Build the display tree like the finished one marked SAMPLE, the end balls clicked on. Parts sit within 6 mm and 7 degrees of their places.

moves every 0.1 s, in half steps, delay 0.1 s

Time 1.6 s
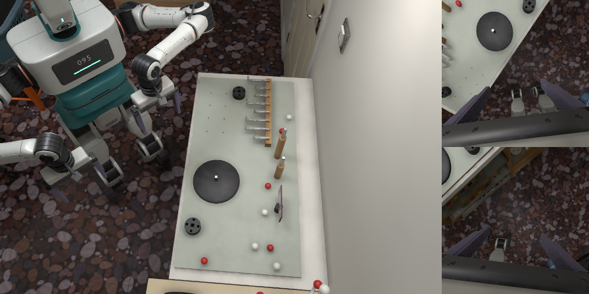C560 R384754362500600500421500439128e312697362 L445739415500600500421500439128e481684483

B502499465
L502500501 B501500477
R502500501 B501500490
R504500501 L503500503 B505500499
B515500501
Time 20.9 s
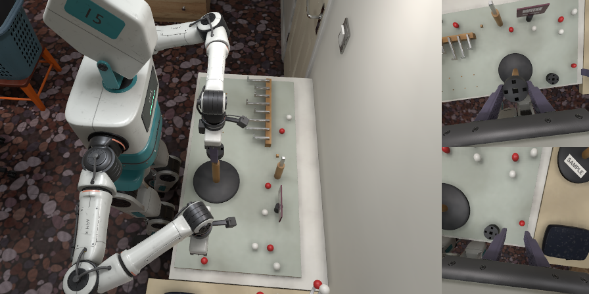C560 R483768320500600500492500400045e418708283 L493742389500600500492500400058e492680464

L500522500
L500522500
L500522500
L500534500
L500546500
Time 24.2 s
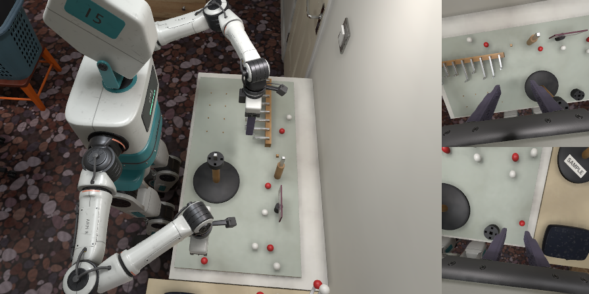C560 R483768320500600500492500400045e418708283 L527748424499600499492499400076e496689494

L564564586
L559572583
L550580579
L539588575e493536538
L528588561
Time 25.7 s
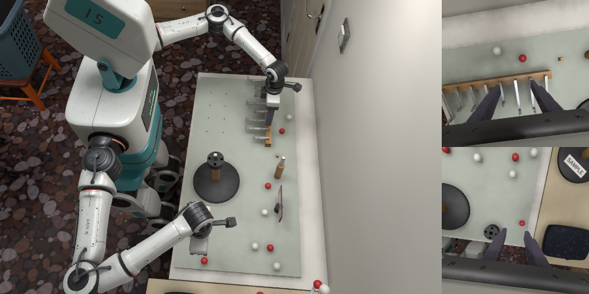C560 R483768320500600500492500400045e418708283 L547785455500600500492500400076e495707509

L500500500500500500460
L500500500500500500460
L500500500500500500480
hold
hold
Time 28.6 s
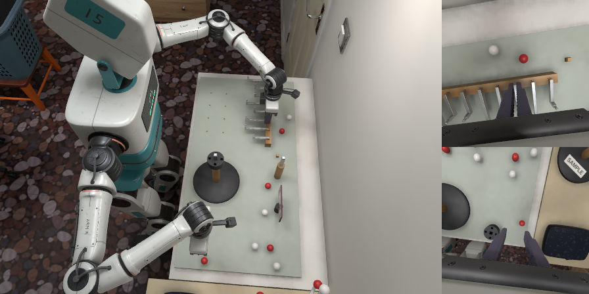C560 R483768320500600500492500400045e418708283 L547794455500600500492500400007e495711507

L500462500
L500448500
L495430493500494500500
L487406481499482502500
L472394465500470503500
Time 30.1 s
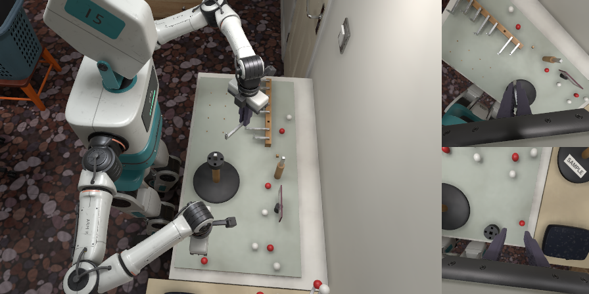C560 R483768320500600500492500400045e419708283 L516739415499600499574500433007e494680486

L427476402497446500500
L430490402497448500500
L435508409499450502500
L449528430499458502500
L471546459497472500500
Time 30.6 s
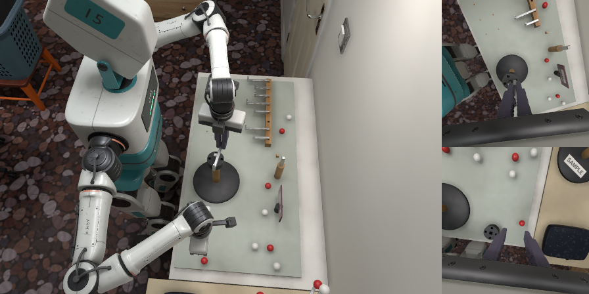C560 R483768320500600500492500400045e419708283 L495736386499600497598500481007e488672462

L488546483497484500500
L498528496
L500512500
hold
hold
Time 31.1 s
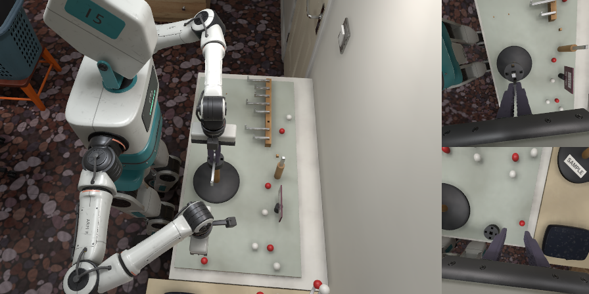C560 R483768320500600500492500400045e419708283 L492744382500600496600500492007e489674460

hold
L500508500
L500518497
L500522497
L500522500
L502526501
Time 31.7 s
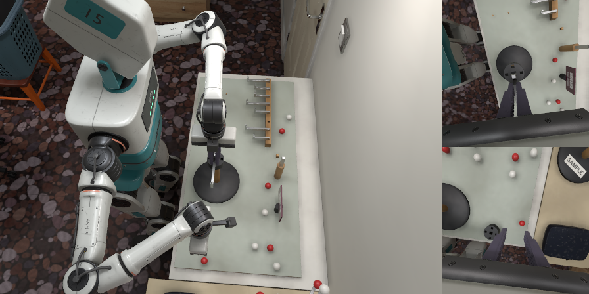C560 R483768320500600500492500400045e418708283 L492747382500600496600500491007e489676460

L500528500
L500526500
L500520500
hold
hold
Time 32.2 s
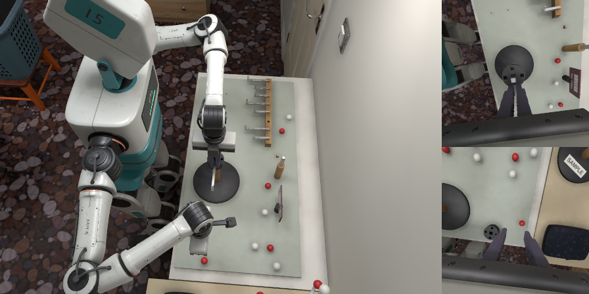C560 R483768320500600500492500400045e418708283 L493754382500600496600500491007e491679460

hold
L500502500500500500519
hold
hold
hold
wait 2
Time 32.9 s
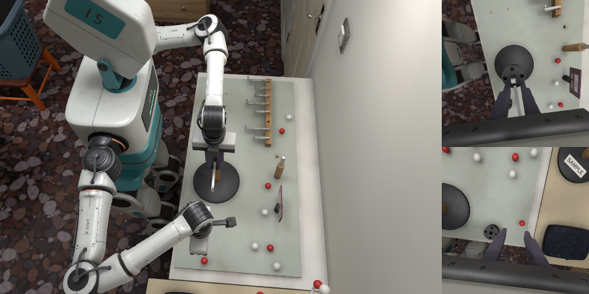C560 R483768320500600500492500400045e418708283 L493754382500600496600500491026e491679460

R500506497 L500492500
R499518492 L499474502
R499540482 L502450504500496500500
R497564472 L504426508500492500500e484462510
R495572471 L511420527500484500500
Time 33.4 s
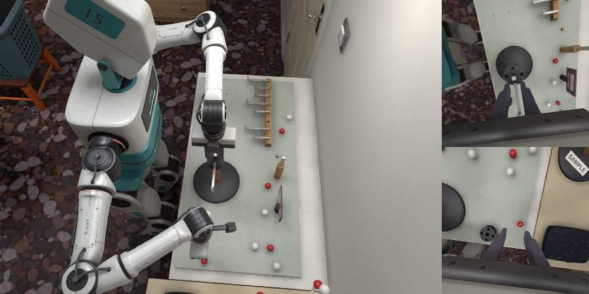C560 R483775317500600500492500400045e417709283 L493746383500600496600500493026e490676460

R498568477 L523428557500472500500
R500552487 L535446585502462501500
R500532497 L542468604502456501500
R500516500 L546490612503454500500
L546506615503454500500
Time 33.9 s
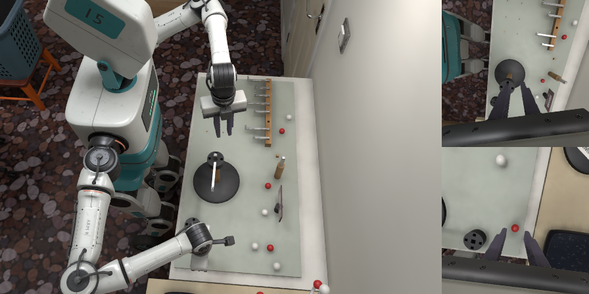C560 R483789313500600500492500400045e415710283 L501731403501600496597500526026e488667477

L546516612502454501500e488500591
L546524609502454501500
L544532608502452501500
L544538608503452503500
L544544608503454503500
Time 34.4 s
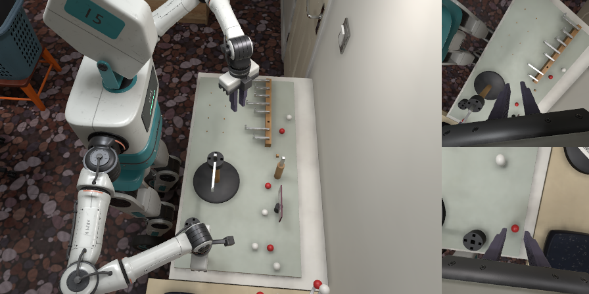C560 R483789313500600500492500400045e415710283 L514738434501600497575501566026e485669503

L544548605503454500500
L542550601503454500500e479522558
L542554601502456501500e481524552
L542558601502458501500
L540564600503458500500
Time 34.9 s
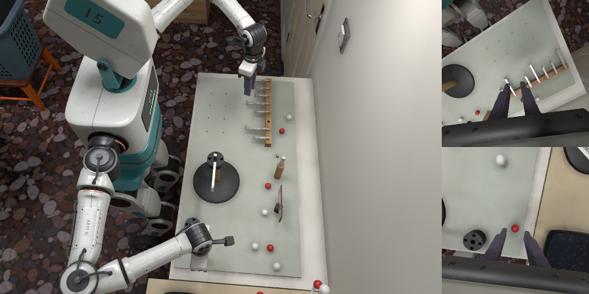C560 R483789313500600500492500400045e415710283 L526752463500600499540501592026e480676521

L538564590503462500500
L534558579500466500500
L527546563500474500500
L519532541501484498500
L508518522501492498500
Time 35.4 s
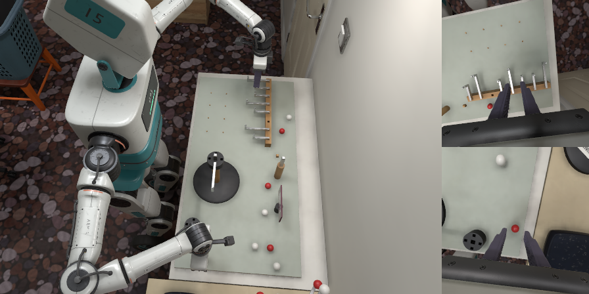C560 R483789313500600500492500400045e415710283 L535767484500600499510501600026e477686530

hold
hold
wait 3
L501500498
hold
hold
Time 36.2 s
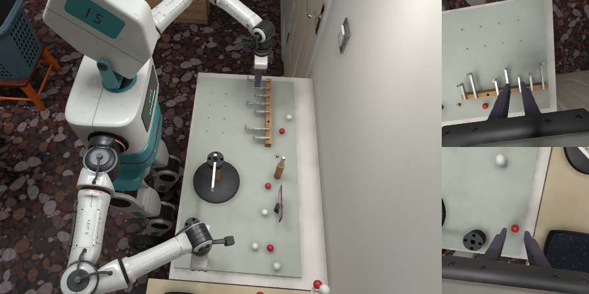C560 R483789313500600500492500400045e415710283 L536768486500600500508500600026e477687531

hold
R502518501
R502536501
R500540500
R500536500
R500526500
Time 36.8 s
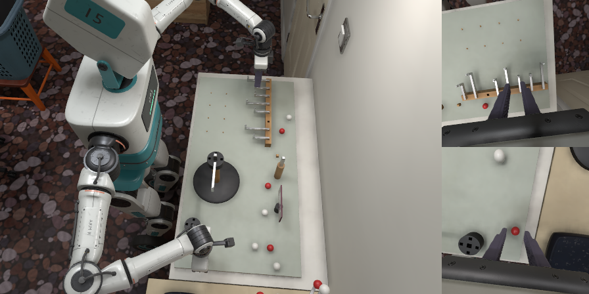C560 R483795313500600500492500400045e416710283 L536769486500600500508500600026e477687531

R502516501
hold
R500502500
hold
hold
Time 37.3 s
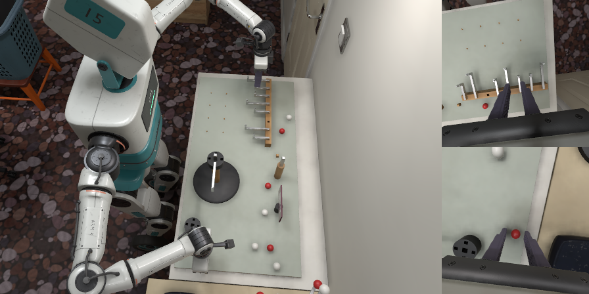C560 R483800313500600500492500400045e418711283 L536769486500600500508500600026e477687531

R500498500500500500460
R500498500500500500460
R500500500500500500460
R500500500500500500460
R500500500500500500477
hold
R500498500
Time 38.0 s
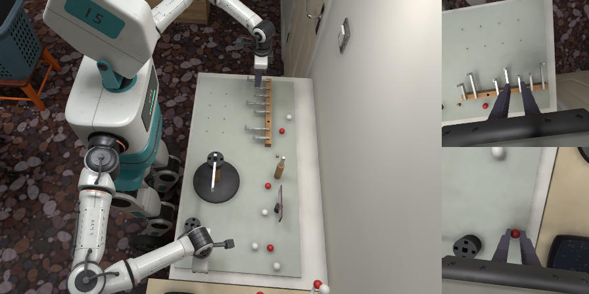C560 R483800313500600500492500400023e417711283 L536769486500600500508500600026e477687531

R500484500
R500462500
R500432503
R502406507
R503388513502500501500
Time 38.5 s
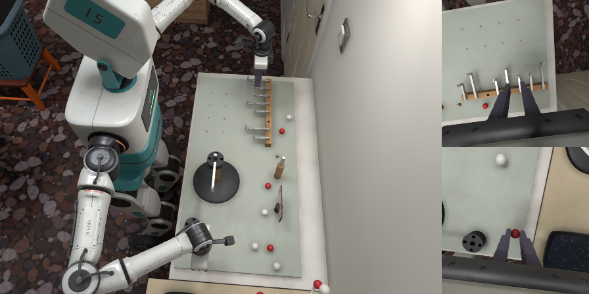C560 R483785314500600500492500400023e415709283 L536768486500600500508500600026e477687531

R504380521
R505380529
R507384539
R508388550e559474507 Le500502500
R509392562 Le501494496
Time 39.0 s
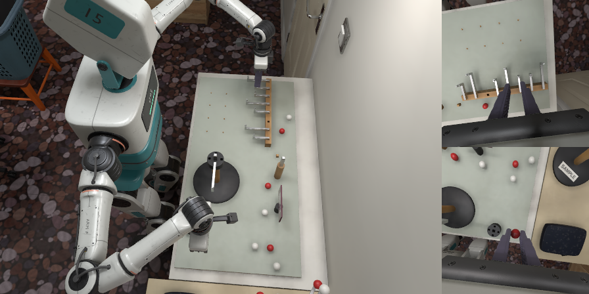C560 R484756321500600500492500400023e420707283 L536769486500600500508500600026e477687531

R512394574 L500498500
R513406583
R516422595e589450536
R517440603e576428546
R516468598500500500500e559432545
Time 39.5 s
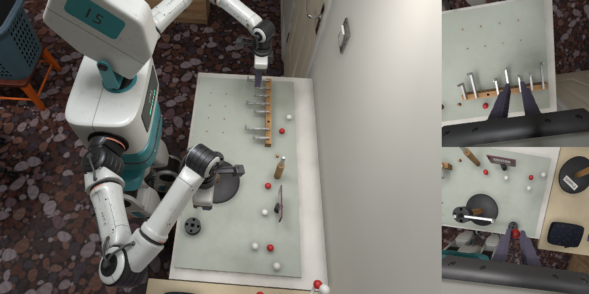C560 R489729346499600500492500400023e446691292 L536768486500600500508500600026e477686531

R515494584e548458539
R509522556
R504538527
R501532508
R500518500
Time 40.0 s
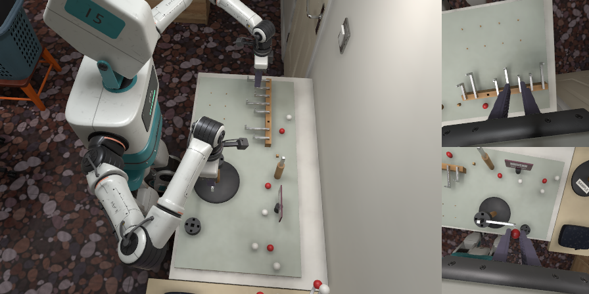C560 R491733359500600500492500400023e454686298 L536768486500600500508500600026e477686531

hold
hold
hold
R500522500
R500540500
R500540500
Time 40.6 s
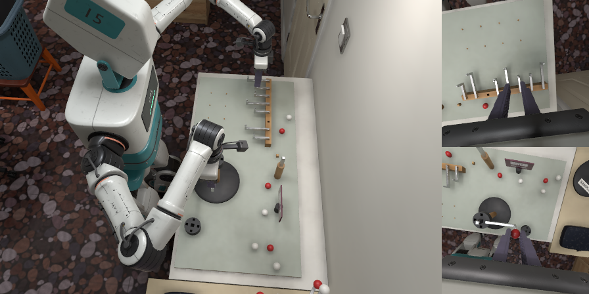C560 R491736359500600500492500400023e454688297 L536768486500600500508500600026e477686531

R500530500
R500522500
R500516500
R500514500
R500510500
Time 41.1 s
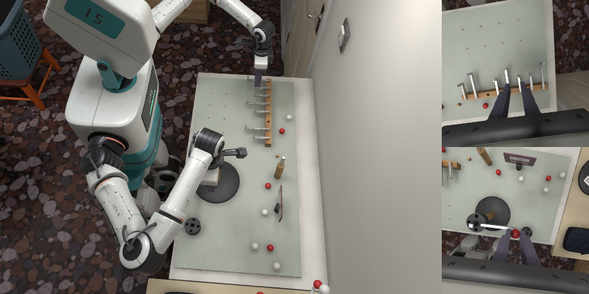C560 R491744359500600500492500400023e454692296 L536768486500600500508500600026e477686531

hold
R500502500
hold
hold
R499520494514500499500
R499538489527500499500
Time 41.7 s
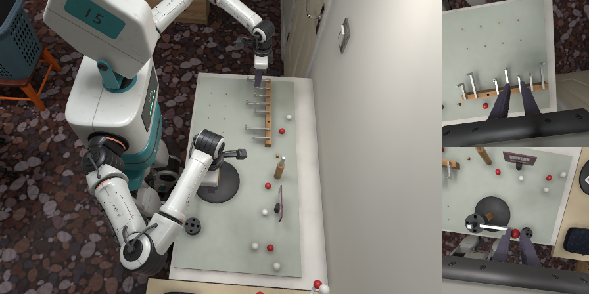C560 R491746359500600500492500400023e454692295 L536768486500600500508500600026e477686531

R499542489530500498500 L500500497
R500540497524500499500
R499534502513500500500
R498526506502500501500
R498510512489500504500e527482514
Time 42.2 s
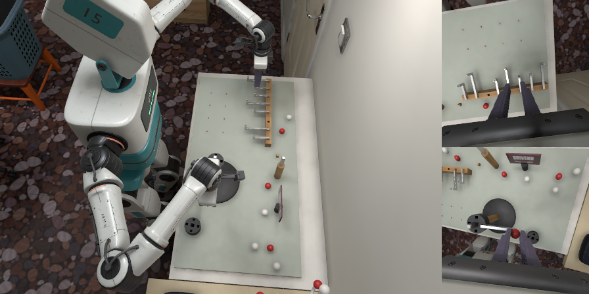C560 R491751356503598520492521402023e440700287 L536768486501600500508500600026e477686531

R499494514477498507500e555470527
R499482517472498506500e565462537
R500476516473500504500e558462537
R499480507483500502500
R500484503
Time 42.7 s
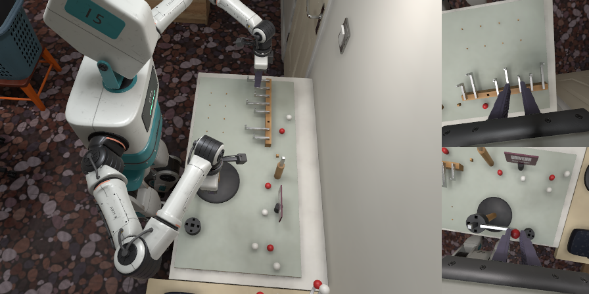C560 R491746360500600501492501400023e454692296 L536769486500600500508500600026e477686531

hold
hold
hold
R500506500
R500512500
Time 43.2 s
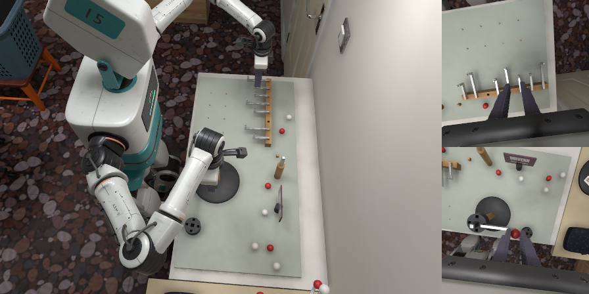C560 R491744360500600500492500400023e454691296 L536768486500600500508500600026e477686531

R500512500
R500508500
R498506499
hold
hold
R500504500497500500521
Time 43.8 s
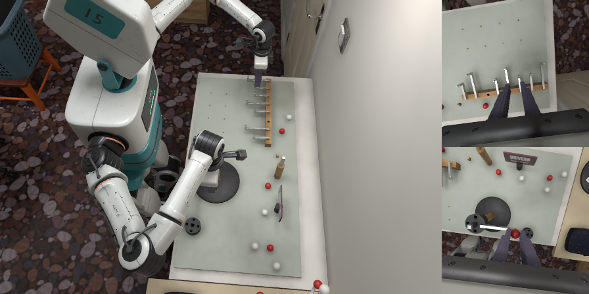C560 R491746360500600501492501400023e453692295 L536768486500600500508500600026e477686531

hold
hold
hold
hold
hold
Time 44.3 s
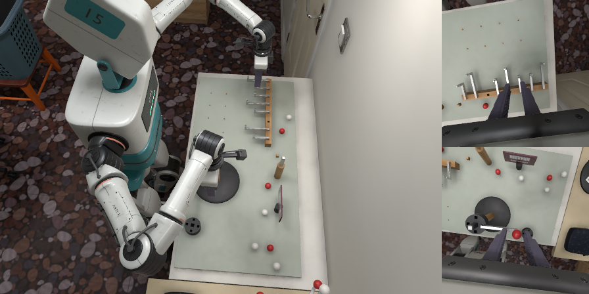C560 R491747360500600500492500400044e454692295 L536768486500600500508500600026e477686531

R498496499 L502500501
R500480500 L511498506
R501462498 L522500518
R509438486500504500500 L536508545
R520424469500508500500 L546518573
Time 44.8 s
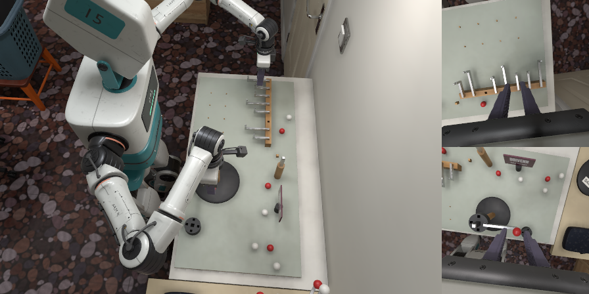C560 R491741359500600500491500400044e454691296 L539768489500600500508500600026e478687530

R538436441500514500500 L548534587
R556462412500520500500e473488489 L546548586
R567496398500524500500e474494487 L534556563
R570526397500526500500e486512489 L518558535503500500500
R567556405497528500500e493524489 L509544515
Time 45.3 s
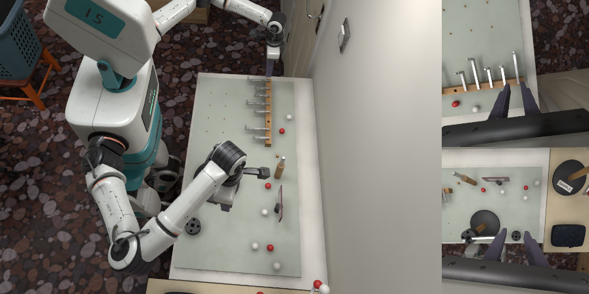C560 R504730338500600501474501403044e449687294 L550780509500600499508501600026e480695530

R562578414497528500500 L502526504
R555598429498528499500 L500510500
R548610444498526499500
R539610462497522497500
R528600479497518497500 L500500500
